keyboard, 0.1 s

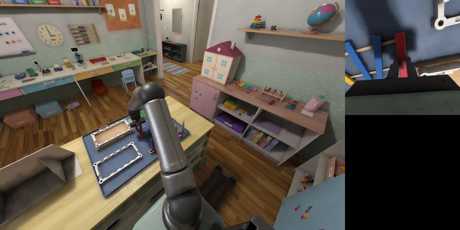R -258 690 597, 0 100 0, -85 0 -52, 18. Base. Camera 733, 0 67 74, 100 0 0

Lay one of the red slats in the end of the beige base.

> a9 r16 w2 q1 x18
